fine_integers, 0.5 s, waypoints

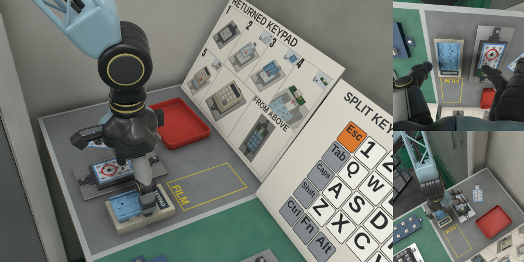R 580 -92 73, 1 2 -100, 47 88 2, 116, tips 0 -74 176, 30 125 157, 0 66 178, -30 125 157. Camera 178 -491 661, 65 42 -64, 57 -82 5
57970,-9160,7326,7511,30434,314,11647,0,-7359,17602,3034,12468,15690,0,6618,17791,-3034,12457,15710

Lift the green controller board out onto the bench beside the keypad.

60585,-6936,6957,7442,30463,162,8186,0,-5848,17605,3034,12489,15670,0,4486,17540,-3034,12515,15677
